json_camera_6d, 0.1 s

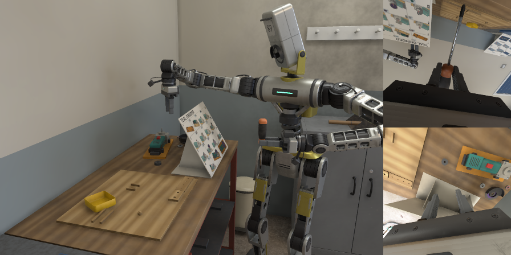R -106 -83 1460, 1 96 28, -37 -26 89, 41. L 270 53 1162, -99 -3 16, -16 27 -95, 26. Base. Camera 584, -1 -96 -27
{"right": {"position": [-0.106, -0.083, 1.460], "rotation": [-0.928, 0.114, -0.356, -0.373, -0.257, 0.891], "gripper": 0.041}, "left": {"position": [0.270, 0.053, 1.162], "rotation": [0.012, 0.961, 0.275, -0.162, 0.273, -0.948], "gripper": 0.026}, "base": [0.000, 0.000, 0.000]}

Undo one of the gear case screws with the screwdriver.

{"right": {"position": [-0.077, -0.104, 1.416], "rotation": [-0.875, 0.144, -0.463, -0.484, -0.241, 0.841], "gripper": 0.041}, "left": {"position": [0.270, 0.053, 1.163], "rotation": [0.011, 0.961, 0.275, -0.163, 0.273, -0.948], "gripper": 0.001}, "base": [0.000, 0.000, 0.000]}
